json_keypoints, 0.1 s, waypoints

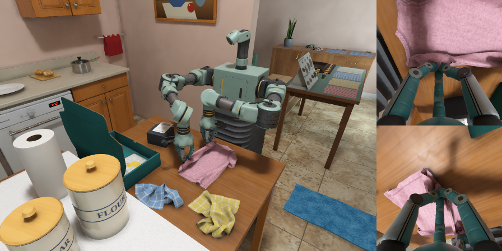R 571 7 56, 0 0 -100, -87 -50 0, 0, tips 0 -4 147, 5 3 148, -10 8 147. L 393 23 72, 0 0 -100, 89 45 0, 0, tips 0 7 147, 7 -6 148, -4 -3 147. Base. Camera 1210 536 710, -68 -54 -50, -61 79 -1
{"right": {"points": [570.7, 6.7, 176.4, 579.2, 11.7, 56.4, 561.8, 1.8, 56.4], "thumb": [0.0, -4.3, 146.6], "index": [5.3, 3.5, 147.9], "middle": [-9.9, 7.9, 147.1]}, "left": {"points": [393.2, 23.3, 191.6, 402.2, 27.2, 71.6, 384.4, 18.1, 71.6], "thumb": [0.0, 7.1, 146.8], "index": [7.0, -5.7, 147.8], "middle": [-3.9, -3.5, 146.9]}, "base": [0.0, 0.0, 0.000]}

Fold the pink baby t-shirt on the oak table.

{"right": {"points": [571.8, 25.1, 156.5, 600.0, 41.3, 36.5, 543.5, 9.0, 36.6], "thumb": [0.0, 26.2, 124.0], "index": [-31.0, -17.6, 110.5], "middle": [26.8, -15.1, 112.8]}, "left": {"points": [393.8, 49.4, 164.7, 422.6, 65.5, 44.6, 364.7, 32.8, 44.8], "thumb": [0.0, -24.0, 124.4], "index": [-30.0, 17.3, 110.2], "middle": [30.4, 17.4, 111.3]}, "base": [0.0, -0.2, 0.000]}
